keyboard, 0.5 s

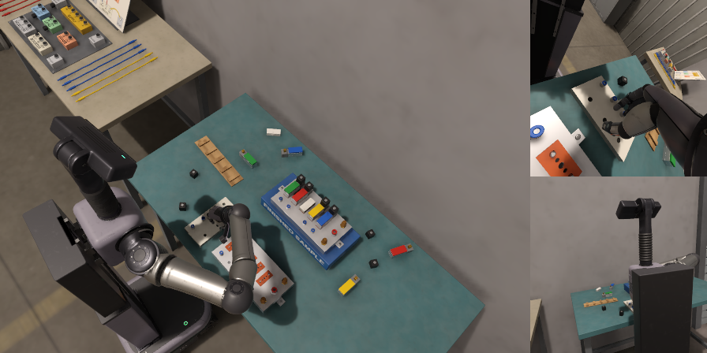R -124 1389 621, 0 100 -3, -81 2 59, 14, tips 13 20 105, 13 58 105, 5 36 62, -8 34 55. Base. Camera 2323, 3 86 51, 100 -4 0

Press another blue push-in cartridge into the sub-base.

> a10 f23 w52 i1 e2
